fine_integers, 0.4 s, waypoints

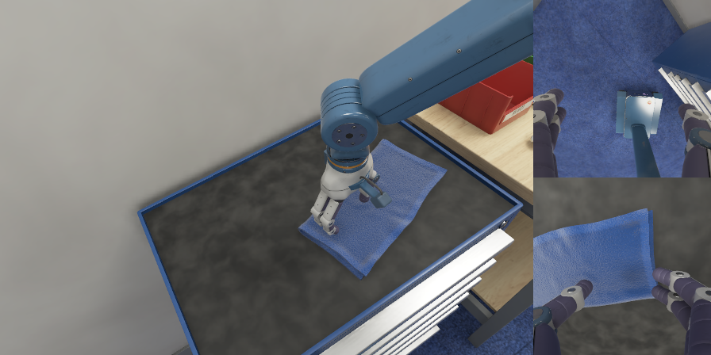R 500 -448 1053, -4 -7 -100, 62 78 -8, 68, tips 0 -43 145, 12 43 146, -12 42 146. L 662 225 1216, 1 0 -100, 0 -100 0, 126, tips 0 75 145, 12 -74 147, -12 -74 147. Camera 484 -80 1584, 26 -60 -76, -96 -25 -13
49990,-44770,105335,-10363,-29481,1193,6818,0,-4285,14527,1152,4252,14630,-1152,4234,14635,66166,22491,121567,31413,-18,118,12610,0,7515,14544,1152,-7409,14653,-1151,-7409,14653

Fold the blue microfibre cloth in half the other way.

51219,-41007,104777,-8049,-30246,1234,6831,0,-4285,14564,1151,4296,14615,-1152,4186,14634,66148,22471,121501,31409,-19,71,12610,0,7515,14544,1151,-7409,14653,-1152,-7409,14653
